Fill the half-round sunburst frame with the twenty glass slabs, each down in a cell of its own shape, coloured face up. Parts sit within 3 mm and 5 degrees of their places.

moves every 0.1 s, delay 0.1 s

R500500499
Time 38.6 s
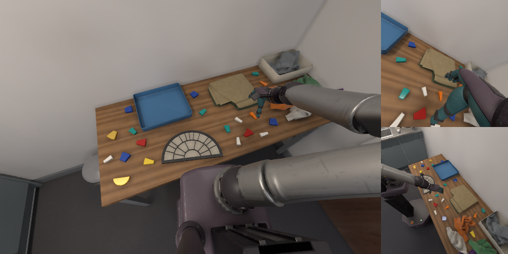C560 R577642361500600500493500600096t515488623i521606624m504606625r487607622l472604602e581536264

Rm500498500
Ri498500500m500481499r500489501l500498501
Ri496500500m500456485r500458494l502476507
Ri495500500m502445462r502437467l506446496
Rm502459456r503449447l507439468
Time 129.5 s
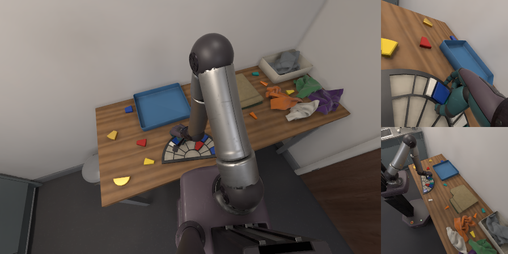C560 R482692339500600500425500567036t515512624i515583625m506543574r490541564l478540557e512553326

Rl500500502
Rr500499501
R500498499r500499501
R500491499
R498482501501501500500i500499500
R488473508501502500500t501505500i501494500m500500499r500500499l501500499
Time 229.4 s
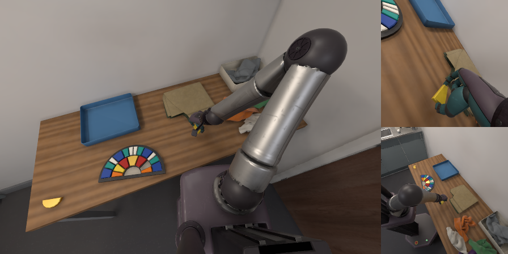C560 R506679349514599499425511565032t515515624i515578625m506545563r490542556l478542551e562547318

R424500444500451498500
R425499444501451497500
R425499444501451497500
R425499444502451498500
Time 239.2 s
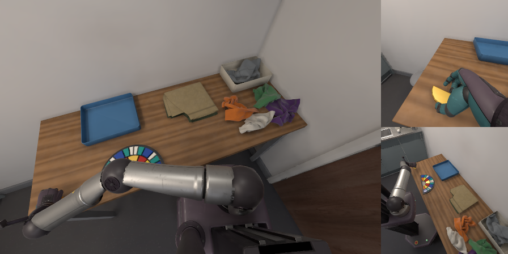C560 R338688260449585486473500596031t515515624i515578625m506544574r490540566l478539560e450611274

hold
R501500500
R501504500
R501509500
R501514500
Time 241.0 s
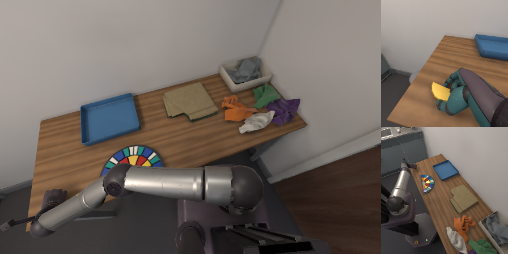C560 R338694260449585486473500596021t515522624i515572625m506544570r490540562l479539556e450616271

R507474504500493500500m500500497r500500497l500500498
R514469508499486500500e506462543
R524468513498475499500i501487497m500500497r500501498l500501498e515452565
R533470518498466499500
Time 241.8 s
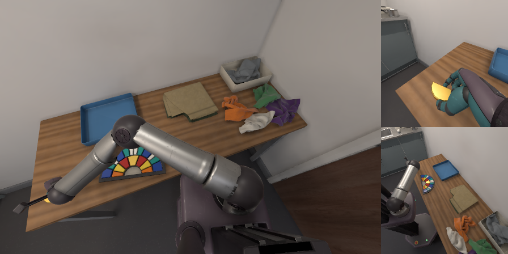C560 R352680266465585461430504571021t515521624i515572625m506544564r490541557l478541551e458594300

R528496512498470499500
R522497510499475499500
R519498508499478500500
R518498508499480499500
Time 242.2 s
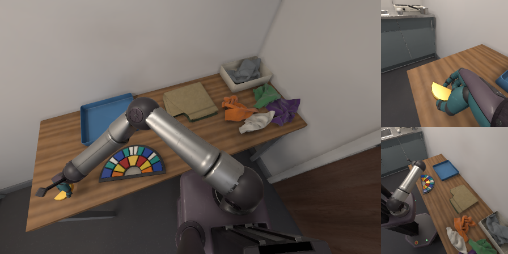C560 R361680270481585451411506546022t515521624i515572625m506545563r490542556l478542551e467590313

R518498508499480499500
R519498508499479499500
R520498509500478499500
R521498510500476499500
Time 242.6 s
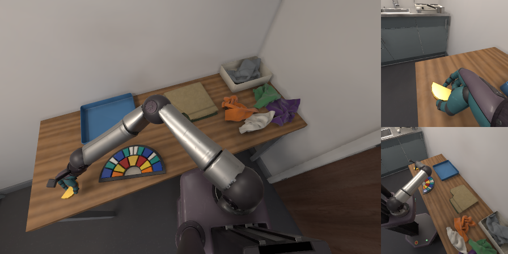C560 R367680273493585447404508526022t515521624i515572625m506545563r490542556l478542551e473600324

R524498510500473499500
R527498511499470499500e516546513
R531499513499465499500e511542507
R535499514500461498500e504535500
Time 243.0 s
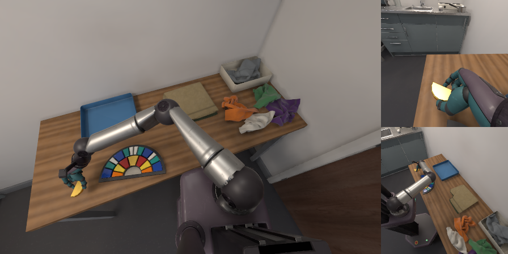C560 R375680276510585448401510498022t515521624i515572625m506545563r490542556l478542551e480613331

R539499515500457498500
R541498515501454497500
R543499515501452497500
R544498515501451497500
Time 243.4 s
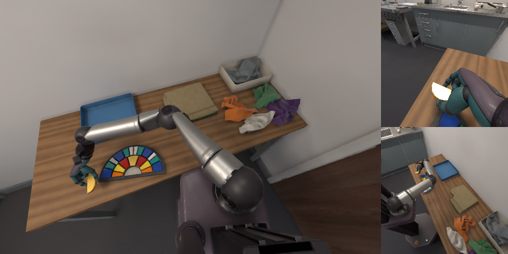C560 R387680281534585458412513454022t515521624i515572625m506545563r490542556l478542551e481622331

R545499515502451498500e481500482
R545498515502451498500e482498482
R546499515503451498500e484497484
R546501515503451498500
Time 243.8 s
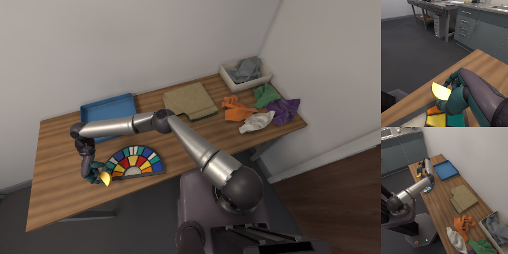C560 R402680287551584482446515417022t515521624i515572625m506545563r490542556l478542551e476622327

R546506514504452498500
R545510514504454499500
R541514512504459499500
R535515511503465500500e498491500
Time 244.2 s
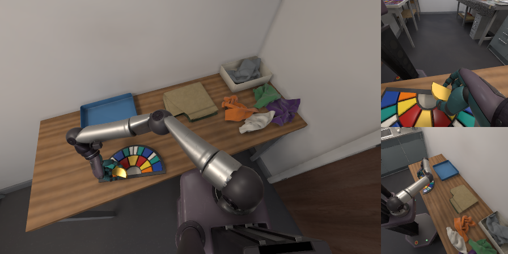C560 R416682293553584512494518402022t515521624i515572625m506545563r490542556l478542551e473621324

R527514508503473500500
R519512506502481500500
hold
hold
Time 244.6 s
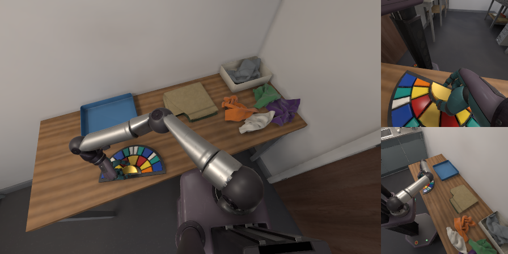C560 R423686296547584528522520404022t515521624i515572625m506545563r490542556l478542551e474619325

R503501500
hold
hold
hold
R501504499501500500500
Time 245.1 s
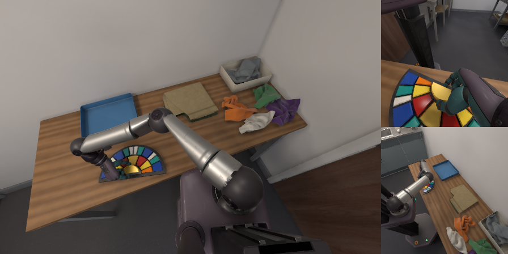C560 R424687296547583530524520405022t515521624i515572625m506545563r490542556l478542551e474619325

R501508499
R501511499
R501509499501501500500
R503506498
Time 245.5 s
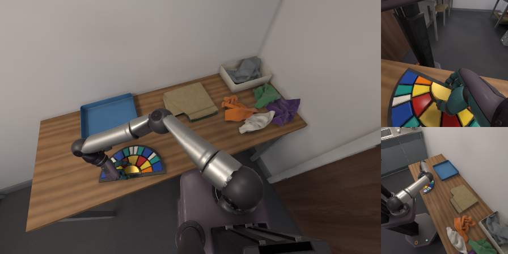C560 R424689297547583530524521405022t515521624i515572625m506545563r490542556l478542551e473620325

R504503497
R504502497500500499500
R502501498500500497500
hold
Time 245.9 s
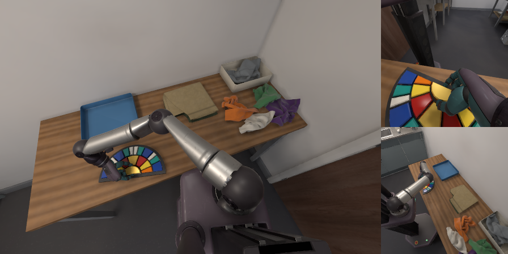C560 R425691296547583530524521405022t515521624i515571625m506545563r490542556l478542551e474620325

R500500499t501511498i501491498
Rt500504500i500497500
Rt500499500i500501500
Rt500497500i500504500
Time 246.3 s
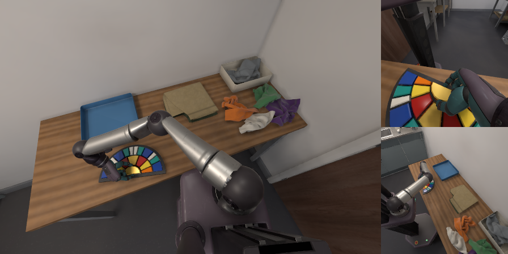C560 R425691296549582530524521405022t515521624i515571625m506545563r490542556l478542551e472621323

Rt500497500i500505500
hold
hold
Ri499504501
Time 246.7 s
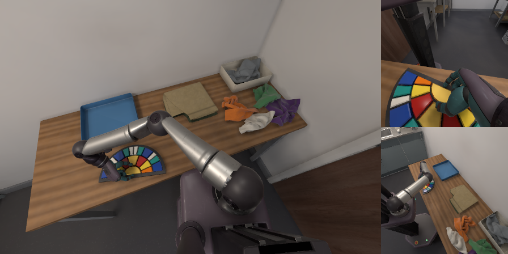C560 R425691296549582530524521405027t515517624i515574625m506545563r490542556l478542551e472621323

hold
Ri499505500
hold
Ri499506500
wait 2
R501495499
R501489499i499505501
R501479499501500500500e499483501
R502468499t500494500i500505500m500499504r500500503l500499503e499474502
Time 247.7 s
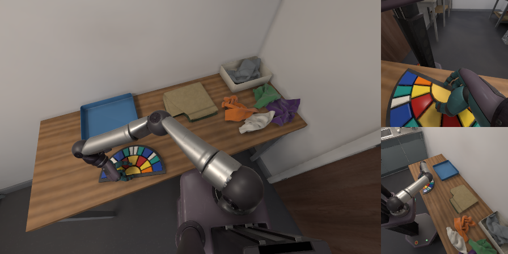C560 R425690296549582530524521405030t515517625i515579625m506545563r490542556l478542551e472620324

R505453498t500482500i500515500m500498507r500499504
R509441496t501474499i501524498m500498507r500498507l501498506e508451507
R514433494t501479498m500500506l501499504e509443506
R517431493t500487498i501510498m500501505r500500504l500500503e513441505
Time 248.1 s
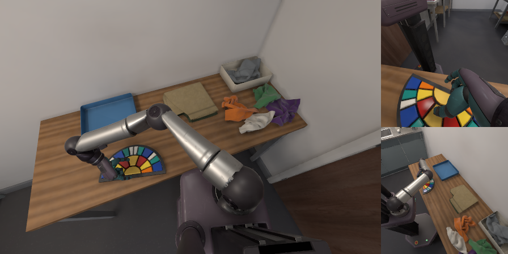C560 R426678296549581531524521405053t515500625i514595626m506543569r490541560l478540554e474610325

R517438493i500503499r500500502l500500502e514451504
R516449493r500500502
R512466495l501499502
Rr500500502
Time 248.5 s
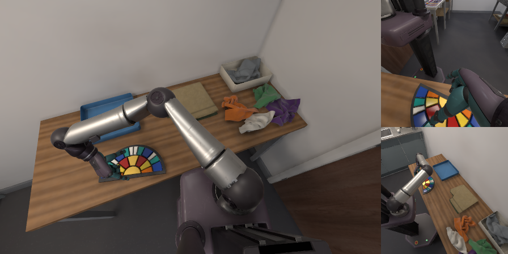C560 R430658294549581531524522405072t515487623i515605624m506543574r490541564l478539558e478593327

hold
hold
hold
hold
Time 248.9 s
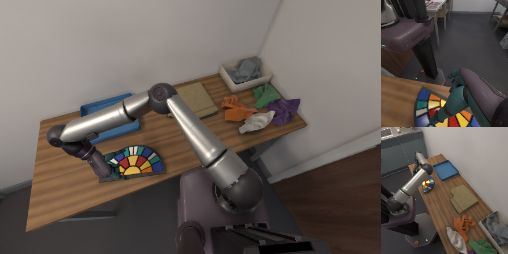C560 R432654293549581531524521405072t515487623i515605623m506544574r490540566l479539559e479590328

hold
hold
hold
hold
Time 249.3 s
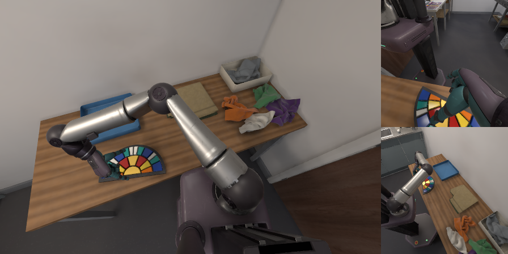C560 R432654293549581531524521405072t515487623i515605623m506544574r490540566l479539559e479590328

hold
hold
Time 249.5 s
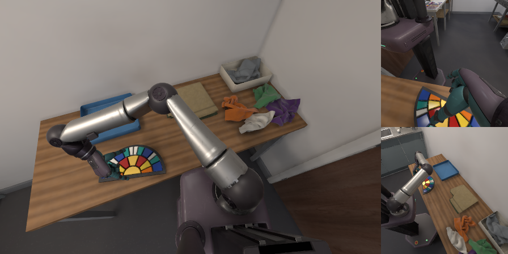C560 R432654293549581531524521405072t515487623i515605623m506544574r490540566l479539559e479590328

hold
hold
hold
hold
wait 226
done
